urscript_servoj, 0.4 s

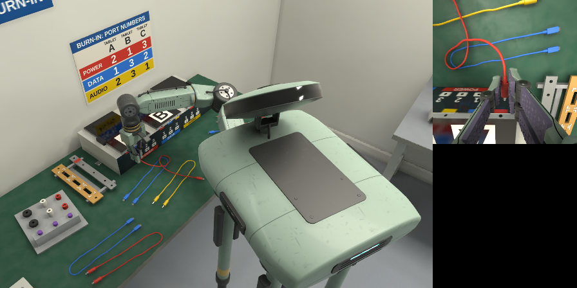R joints 20 111 -80 104 113 -94 61, 605 271 119, -1 0 -100, -43 90 0, 10. Torso joints 594. Base. Camera -450 467 1125, 66 -34 -67, -45 -89 1
servoj([0.3555, 1.9300, -1.3938, 1.8176, 1.9702, -1.6448, 1.0647])
rq_move(233)
set_torso([0.594])
set_base([0.000, 0.000, 0.0000])

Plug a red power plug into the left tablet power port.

servoj([0.3546, 1.9284, -1.3957, 1.8111, 1.9637, -1.6438, 1.0558])
rq_move(254)
